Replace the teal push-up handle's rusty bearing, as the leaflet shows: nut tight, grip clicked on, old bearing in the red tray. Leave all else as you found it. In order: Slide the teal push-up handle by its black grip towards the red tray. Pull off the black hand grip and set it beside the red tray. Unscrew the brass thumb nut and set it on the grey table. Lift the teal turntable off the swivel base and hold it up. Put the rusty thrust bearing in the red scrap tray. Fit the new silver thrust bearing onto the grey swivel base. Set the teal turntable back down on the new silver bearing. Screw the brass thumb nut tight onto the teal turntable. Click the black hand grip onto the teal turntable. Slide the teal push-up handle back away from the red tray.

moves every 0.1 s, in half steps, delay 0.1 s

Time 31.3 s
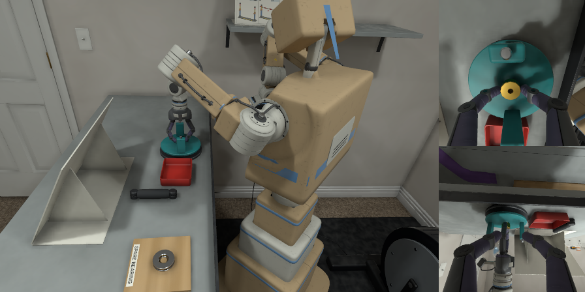C533 R504634489424564495506500400035t500474646i500526647e556552530 L464650492500600500599500516030t500522645i500475646e473560440

Lt500468483i500548470
Li500548471
Lt500469484i500547472
hold
Lt500470485
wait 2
L502500500500454500500i500546473
L502500500500408500500
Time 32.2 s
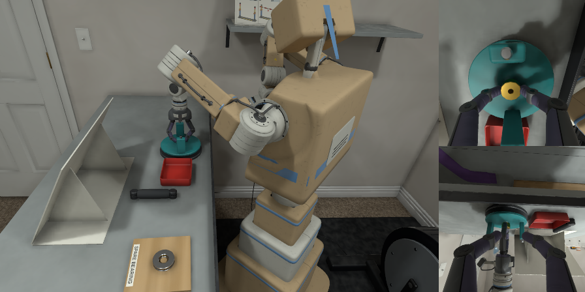C533 R504634489424564495506500400035t500474646i500526647e556552530 L464651492500600500597500525028t500521645i500476646e473561440

L502500500500382500500
L502500500500380500500
L502500500500382500500
L502500500500380500500e503504505
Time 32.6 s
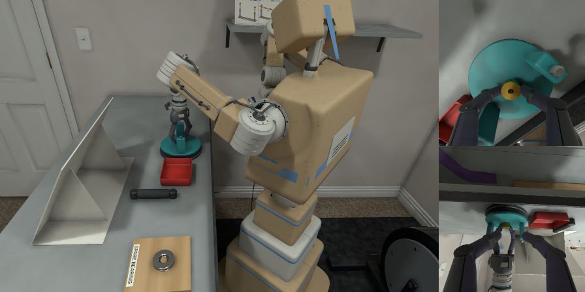C533 R504634489424564495506500400035t500474646i500526647e556552530 L464650492500600500555500583028t500521645i500476646e471564441

L502500498500380500500e507494505
L502500498500382500500e508488503
L502500498500382500500
L502500498500382500500e505496505
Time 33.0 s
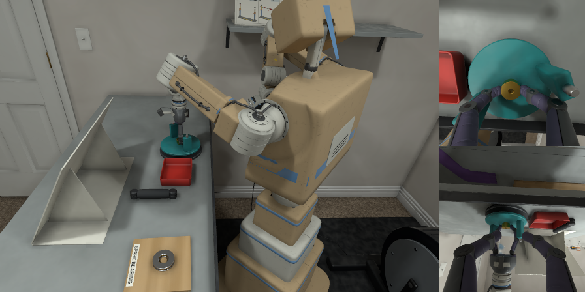C533 R504634489424564495506500400035t500474646i500526647e556552530 L464650492500600500465500594028t500521645i500476646e471566441

L501500496500380500500e504496503
L503500496500382500500e504496503
L503500496500380500500e504496503
L503500496500380500500e506490503
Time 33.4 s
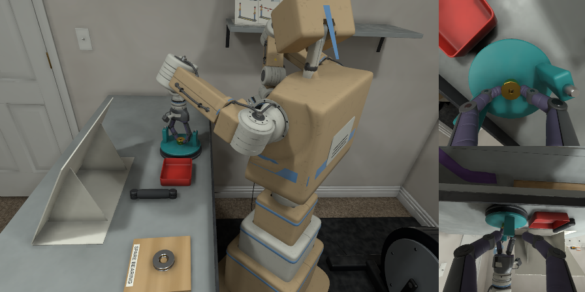C533 R504634489424564495506500400035t500474646i500526647e556552530 L463650492500600500411500545027t500521645i500477646e471566441

L503500496500384500500e504490501
L505500497500382500500e502496500
L505500497500380500500e502496500
L505500497500382500500e504492501
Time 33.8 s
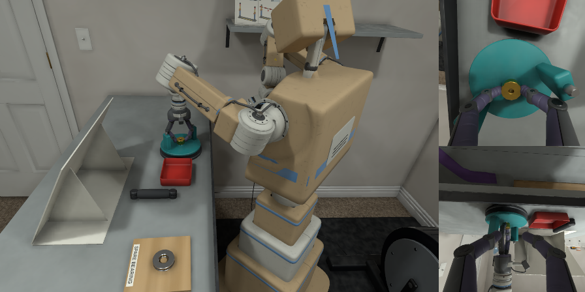C533 R504634489424564495506500400035t500474646i500526647e556552530 L463650492500600500411500455027t500521645i500477646e471566440

L505500497500380500500t500471486i500545474e502492498
L505500497500380500500e502492498
L505500497500384500500e502496500
L507500497500382500500i500544474e502492498
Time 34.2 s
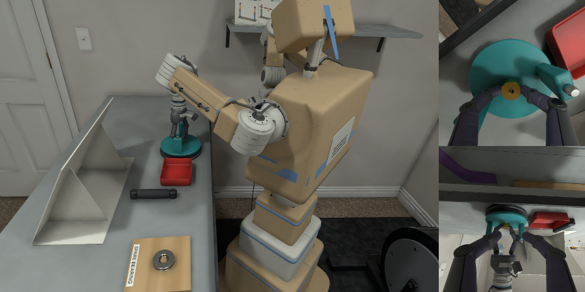C533 R504634489424564495506500400035t500474646i500526647e556552530 L464650492500600500474500403028t500521645i500477646e471566440

L506500499500380500500e504492501
L506500499500380500500i500544475e502496500
L506500499500382500500
L506500499500390500500e502502502
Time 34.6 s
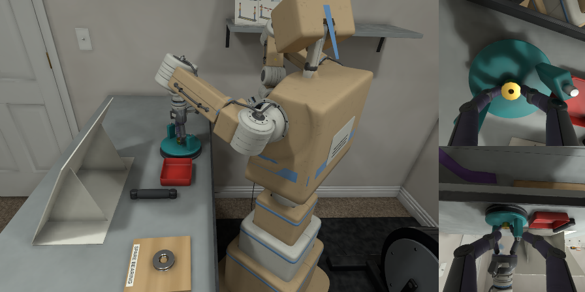C533 R504634489424564495506500400035t500474646i500526647e556551530 L464650491500600500546500411028t500521645i500477646e470566440

L504500499500428500500
hold
L504500499500494500500
hold
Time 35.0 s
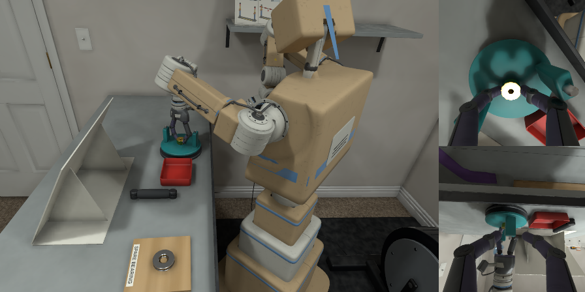C533 R504634489424564495506500400035t500474646i500526647e556552530 L464650492500600500579500438028t500521645i500477646e470567440

hold
Lt500478491i500535483
L504500499500508500500t500492497i500513496
L504500499500550500500t500501500i500499500e510478502
L502502498500594500500t500503500i500497500
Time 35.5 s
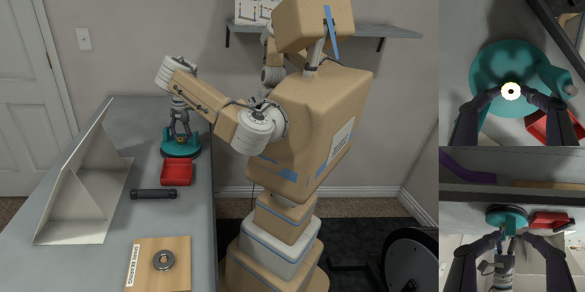C533 R504634489424564495506500400035t500474646i500526647e556552530 L464650492500600500576500435029t500522645i500476646e470566440

L502502498500616500500t500505500i500496500
L500502498500622500500t500503500i500499500
L498500498502622500500t500503500i500498500
L500502498500624500500t500503501
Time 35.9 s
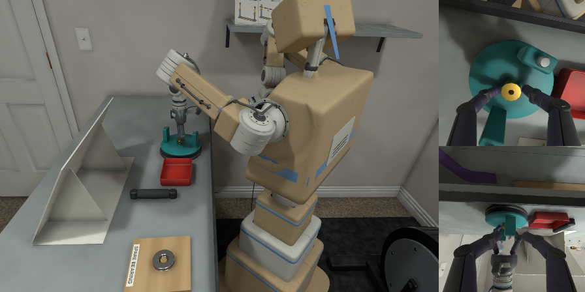C533 R504634489424564495506500400035t500474646i500526647e556552530 L464650492501600500503500400037t500526645i500472646e472562440

L500500498500620500500
L500500498500622500500t500502501e510490504
L500500498502624500500e504496503
L502504500500622500500t500501500e504500503
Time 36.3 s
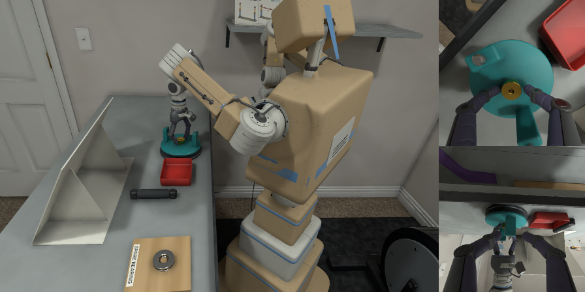C533 R504634489424564495506500400035t500474646i500526647e556552530 L464650492501600500434500425041t500529646i500471646e474560440

L502502500500624502500e505498505
L502502500500624502500e505500505
L502500500500624500500e504496501
L502502500500624500500e506496503
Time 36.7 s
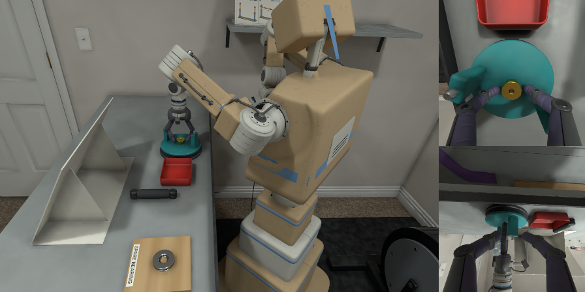C533 R504634489424564495506500400035t500474646i500526647e556552530 L464650492500600500400500502042t500530646i500471646e474560441

L502502500500624500500
L504502501500624500500e508492503
L504500499500622500500e504496503
L504502499500622500500e502498500
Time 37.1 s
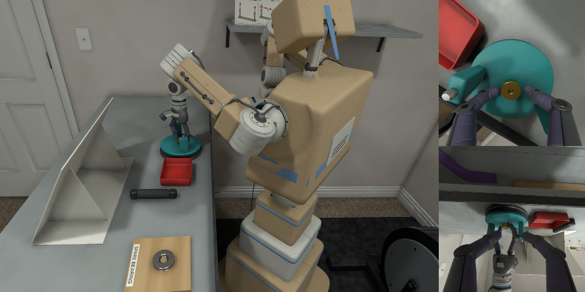C533 R504634489424564495506500400035t500474646i500526647e556552530 L464650492500600500438500579042t500530646i500471646e474560441

L504502499500624500500e504496501
L504502499500622500500e506492501
L504500499500620502500e504494501
L505500497500624502500t500495500i500505500
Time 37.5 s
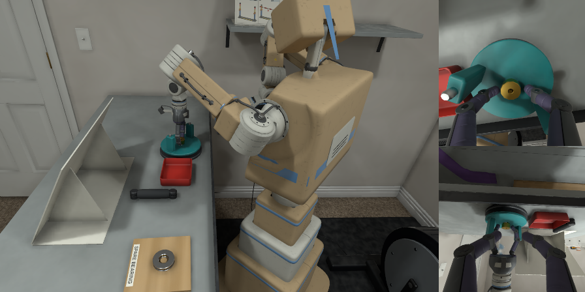C533 R504634489424564495506500400035t500474646i500526647e556552530 L464650492500600500519500598042t500530646i500471646e474560441

L505502497500626500500e501494496
L503502496500614500500t500495500
L502502498500574500500t500495500i500499500e500496498
L502500498500530500500t500496499i500506499
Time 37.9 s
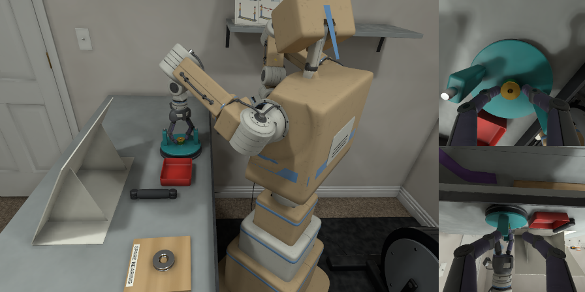C533 R504634489424564495506500400035t500474646i500526647e556552530 L464650492500600500587500549035t500525646i500473647e474559441

Lt500487495i500523492
L502502498500492500500t500477489i500538482
L502502498500452500500t500471485i500544476
L502500500500406500500
